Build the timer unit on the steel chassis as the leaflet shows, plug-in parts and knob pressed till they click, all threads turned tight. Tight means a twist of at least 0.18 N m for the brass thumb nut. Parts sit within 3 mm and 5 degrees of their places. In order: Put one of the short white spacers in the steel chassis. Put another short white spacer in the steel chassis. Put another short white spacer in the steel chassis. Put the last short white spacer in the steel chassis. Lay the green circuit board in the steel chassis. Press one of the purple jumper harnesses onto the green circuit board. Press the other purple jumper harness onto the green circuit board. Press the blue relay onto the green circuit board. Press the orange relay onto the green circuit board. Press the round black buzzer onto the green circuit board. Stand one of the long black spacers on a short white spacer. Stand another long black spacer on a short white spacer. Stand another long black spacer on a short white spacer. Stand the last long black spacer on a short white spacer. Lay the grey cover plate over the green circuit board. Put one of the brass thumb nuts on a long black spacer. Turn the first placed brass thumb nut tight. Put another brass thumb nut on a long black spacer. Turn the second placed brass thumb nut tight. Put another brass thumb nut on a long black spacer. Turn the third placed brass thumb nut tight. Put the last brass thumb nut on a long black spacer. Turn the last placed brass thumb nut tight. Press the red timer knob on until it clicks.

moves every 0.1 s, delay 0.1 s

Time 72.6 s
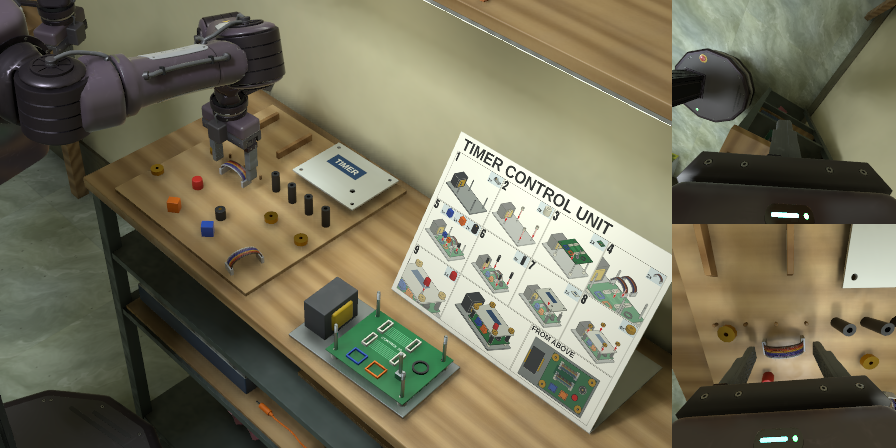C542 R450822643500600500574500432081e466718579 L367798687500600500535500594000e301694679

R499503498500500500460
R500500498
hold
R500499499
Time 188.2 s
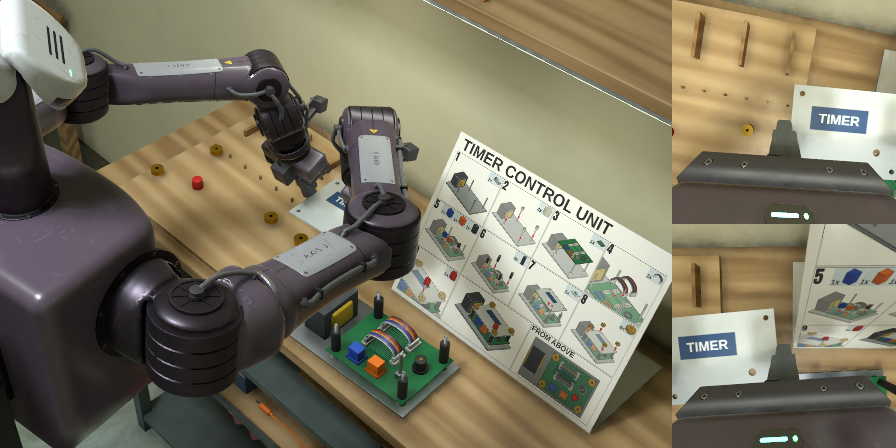C542 R520805575523595523574499433000e511722486 L486805605521595524575501434000e402723567

hold
hold
hold
hold
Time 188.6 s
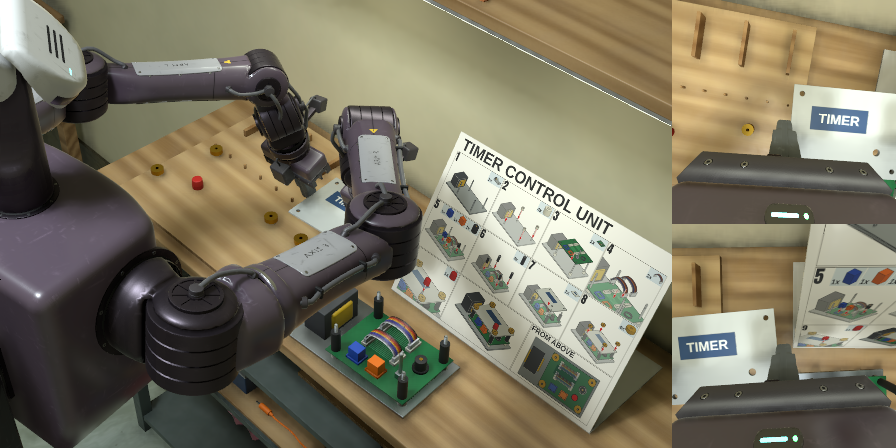C542 R521805574523595523574499433000e511722485 L487805604521595525575501434000e402723568

hold
R495498491 L503499485
R496497478 L503498473
R497497468 L504497462
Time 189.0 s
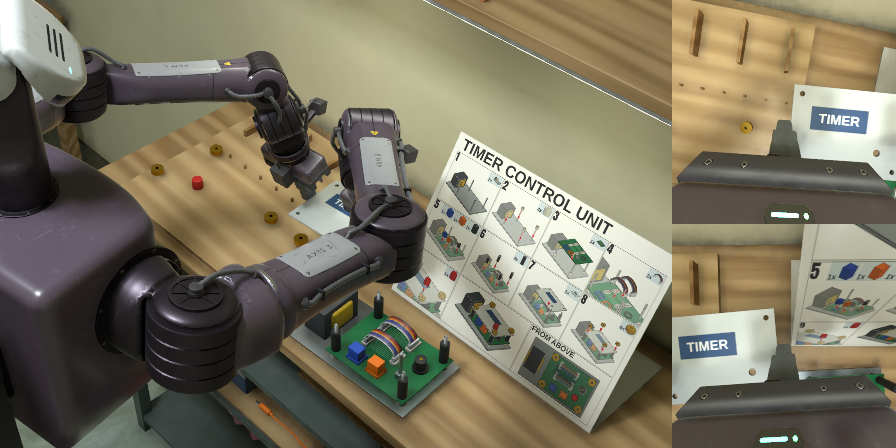C542 R520805569523595523574499433000e515722481 L487805600521595525575501434000e401723568

R497498462501500501500 L505497457500502499500
R496499460 L504498454
R497499460501500501500 L504499454
R499498460e518499466 L506499454
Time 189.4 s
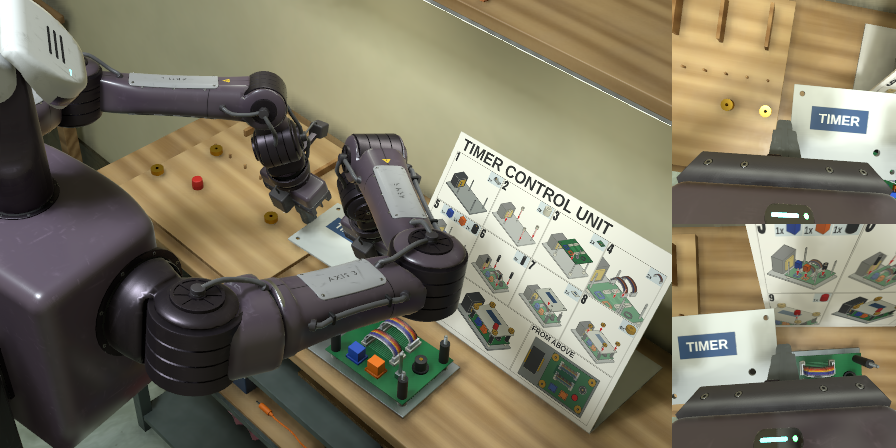C542 R521805551523594523573499432000e525724466 L487805582521595525574502433000e400726568

R501499459501500501500e516498465 L509499453
R504499459e514498464 L512499454499502499500
R507500460501501502500 L515499455
R511499463 L518499456e525501486
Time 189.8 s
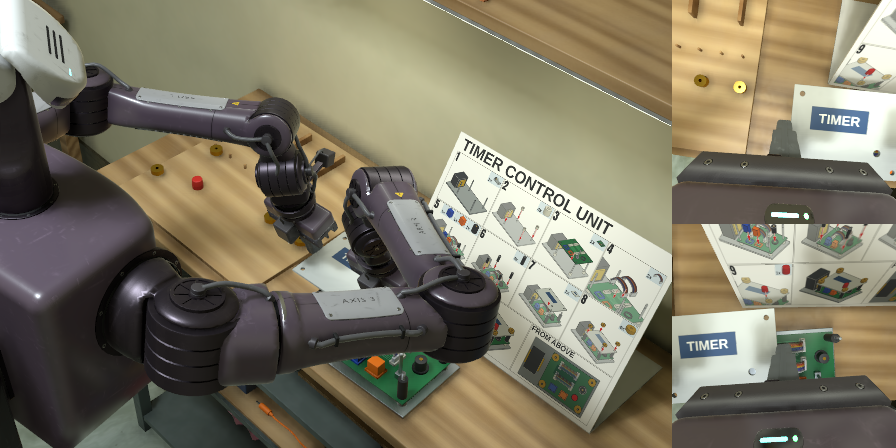C542 R524805535524594524573499432000e531723453 L490805566521595525573502432000e403728566

R514500464 L521499458
R516500467 L523500461
R515500470 L522500464499501499500
R512499476 L519499469
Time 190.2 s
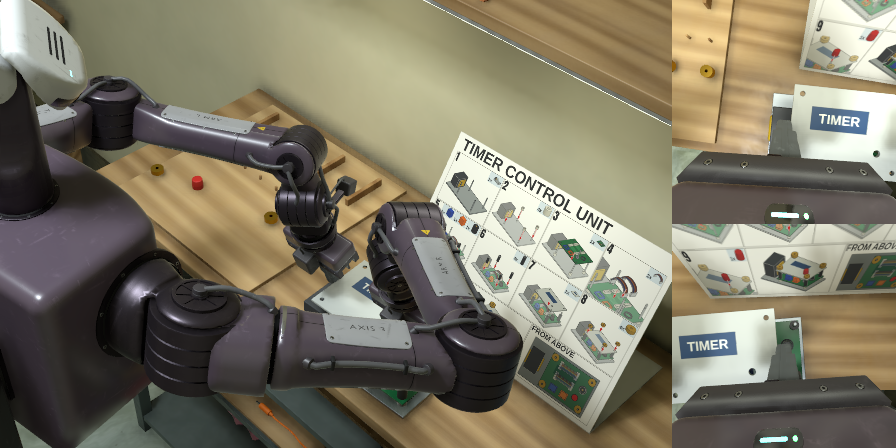C542 R532806519523594523572499431000e534722435 L499806550521595525573502432000e414728559

R508498483 L514499476499501498500
R502498492500500500500 L508499485
hold
hold
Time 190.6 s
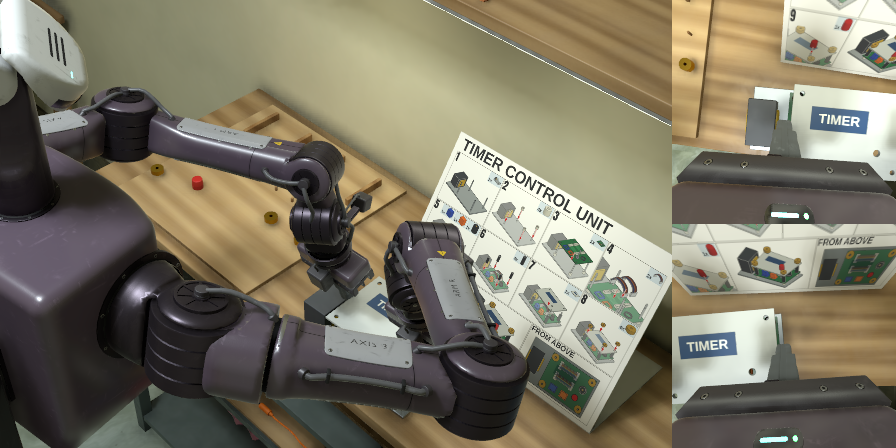C542 R536806511524594523572499430000e534720426 L503806543521595525573502431000e421729553

L502498496499501499500
hold
hold
hold
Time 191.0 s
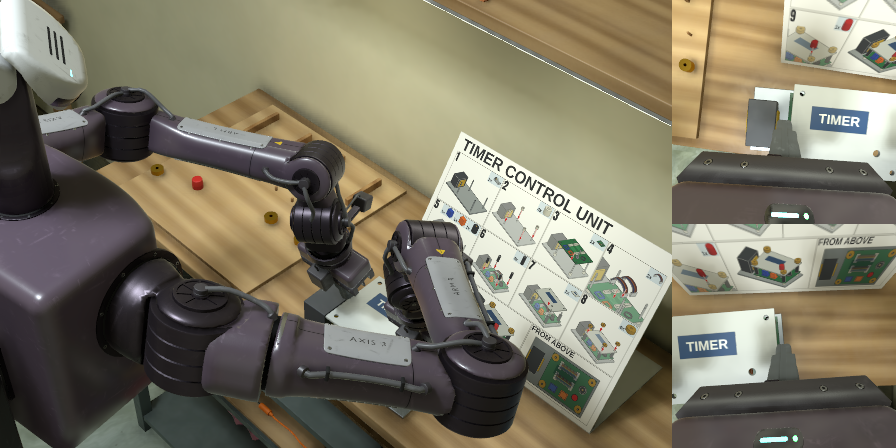C542 R536806511524595522572498430000e534720426 L504806543521595525573502431000e421729553

hold
R495502503 L500503496498500498500
R495507503 L500509495
R495509503 L500510495
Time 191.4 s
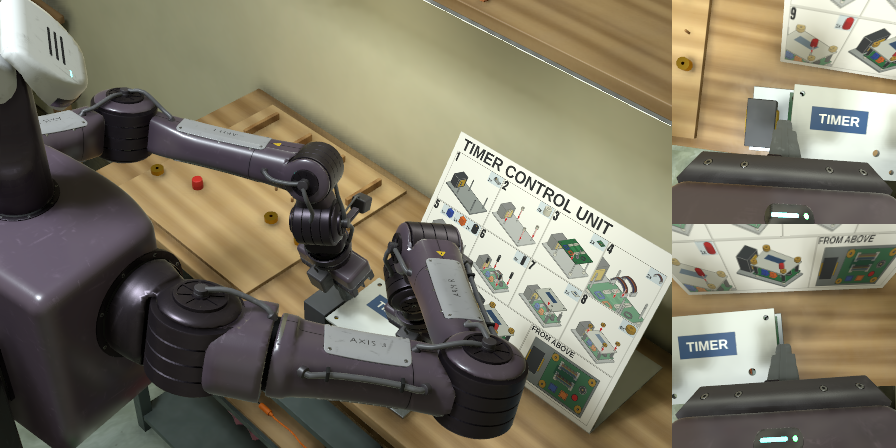C542 R536808511524595522572498430000e534721426 L503808543521595524573501432000e420730553

R495507503 L501507496
hold
R495499503501499500500 L501500496
hold
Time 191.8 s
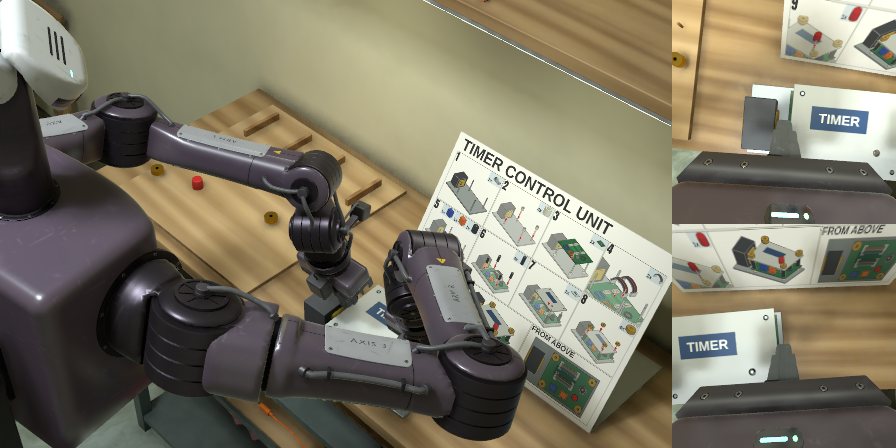C542 R536811511524595522572498431000e534722426 L503811543522595524573501431000e420732553

R495498503501499501500
hold
R496498503
R496499503
R495504503 L501504496
R495508502 L501509496
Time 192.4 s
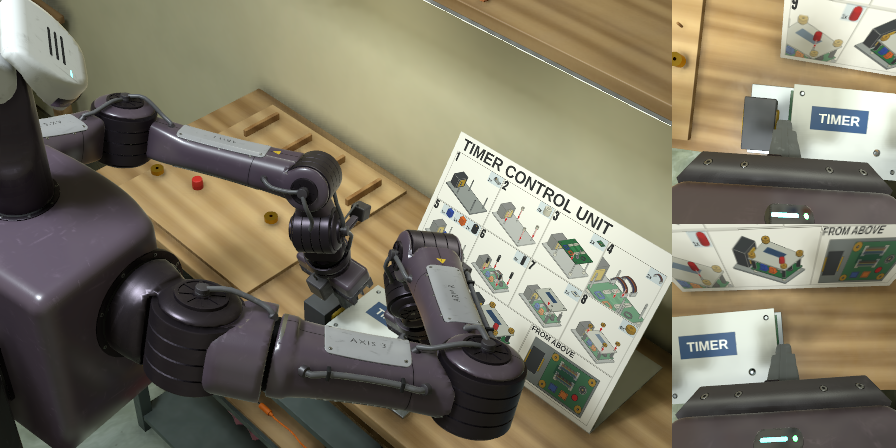C542 R536811511524595522572498431000e534723426 L503811543522595524573501431000e420732552

R495506502 L502506496
R496501503 L502500496
hold
hold
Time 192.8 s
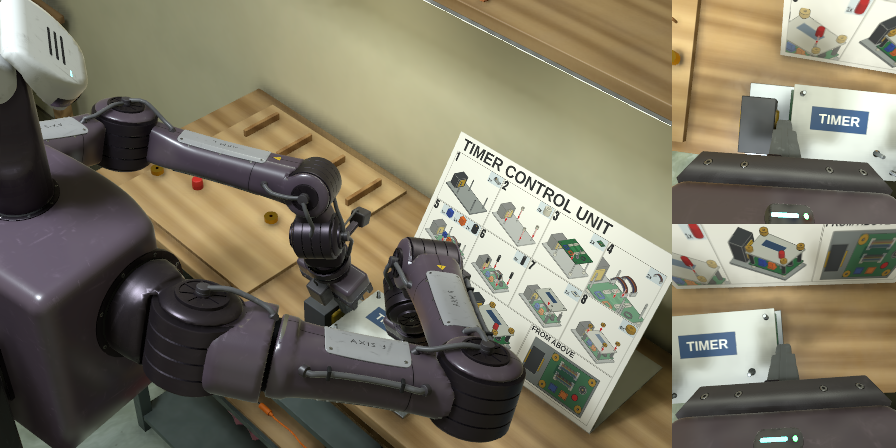C542 R536814511524595522572498431000e534723426 L503814543521595524573501432000e420733552

R498499500e501496500 L500499497
R501499498 L498499499
R501494498 L497494500
R500487498 L497487501
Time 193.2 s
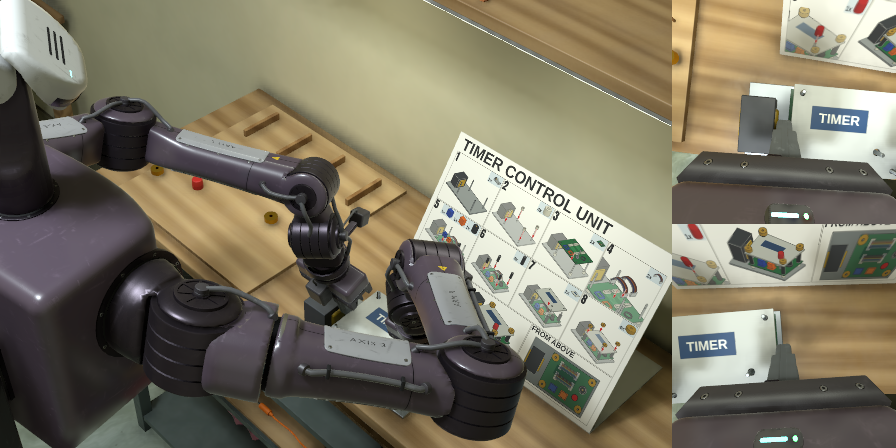C542 R537814511523595523572499431000e534722426 L503814543522595523573500431000e419733552

R499477500 L497478502e501488504
R496469501499497500510 L494472504
R488462507496485502500 L485470512498499502500e492481513
R478460514493472505522 L474472521496498503500e485471520
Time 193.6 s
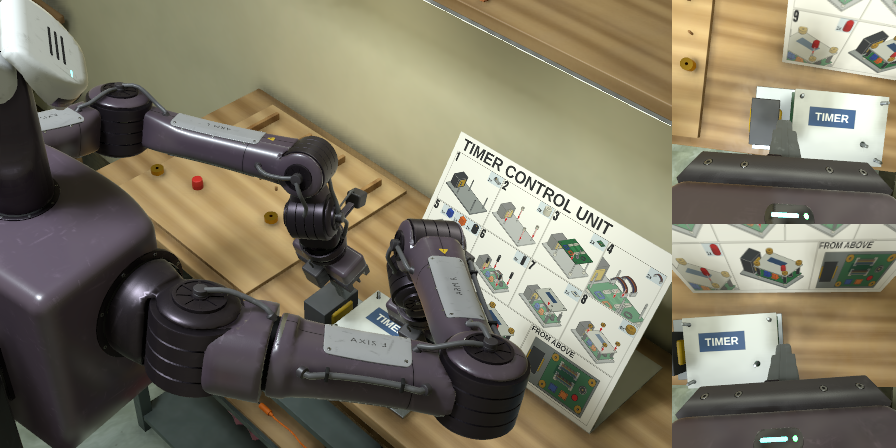C542 R535800512519595523579499439000e534718425 L500802545521595522573499432000e417726557

R466471523490464506500e502486536 L465482530496498504500e477466524
R458487528488461505534e499480554 L461494534496498504500e473472522
R458504528487461502500e493476562 L459500535495498504500e469485519
R465516524488463500517e487480563 L459500534495499504500e467489517
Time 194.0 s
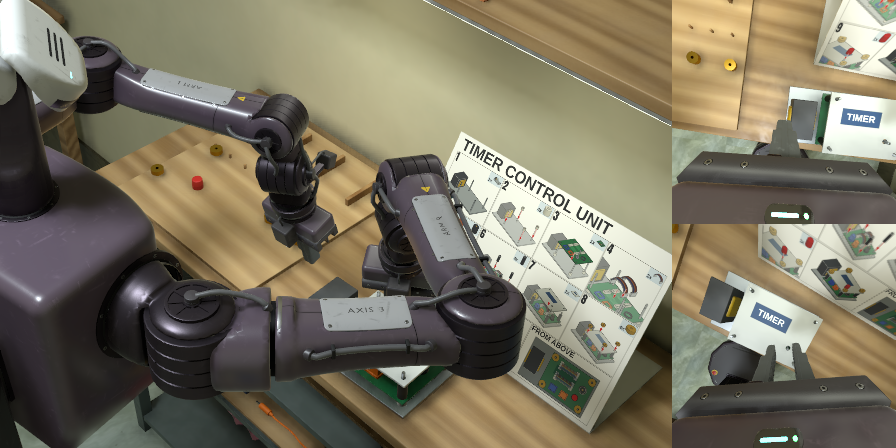C542 R519794523502599512600499492034e534709446 L484798560515597516575499434000e404715567

R477523514490469500500e486492550 L460500534496499504500e469491514
R489523505493477499500 L461499533496498504500
R497515500497488499500 L461499532496498504500
R499504498499496500500 L461499533496498504500e474488507
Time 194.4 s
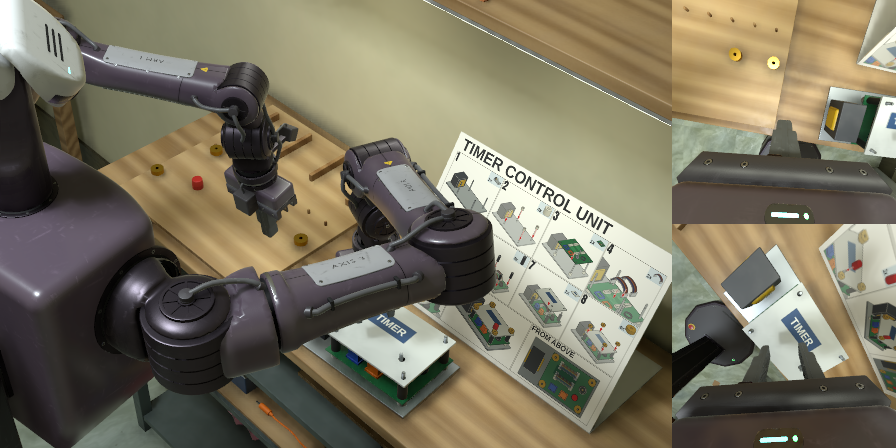C542 R512803528500600500596500527040e530707460 L469798574510599511576499435000e393712572

L460499534496498504500e477486506
L460499534496498504500e478488504
L461500533496498504500e483488502
L464499531496499503500e489486500
